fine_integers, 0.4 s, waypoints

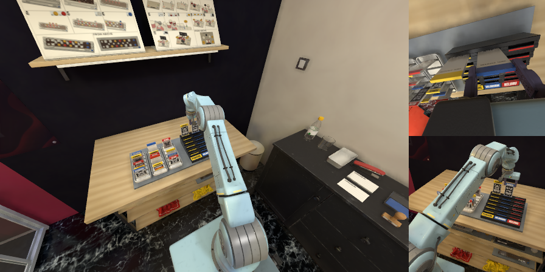R 763 -134 177, 17 0 -99, 0 -100 0, 57. Base. Camera 15 146 739, 67 -35 -65, -46 -89 0
76297,-13382,17655,31293,13,2640,5730,0,0,0

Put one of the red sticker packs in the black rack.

75610,-9086,26238,30311,-6190,2648,7200,0,16,0
